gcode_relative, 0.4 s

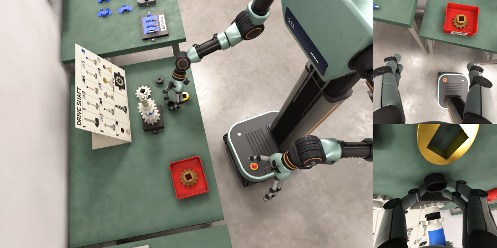R 536 -221 24, 47 37 -80, -45 88 14, 35, tips 0 -26 145, 12 30 147, -12 22 145. L 330 280 203, 50 0 -87, 0 -100 0, 126, tips 0 75 145, 12 -74 147, -12 -74 147. Base. Camera 578 391 1155, -7 -39 -92, -94 32 -7

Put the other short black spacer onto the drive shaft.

T1 G91 G1 X0.2 Y-0.5 Z13.4 A0.0 B0.0 C0.0 S18.9
T1 M100 (index) 0.0 -2.5 -0.1
T1 M100 (middle) 0.0 -1.7 0.2
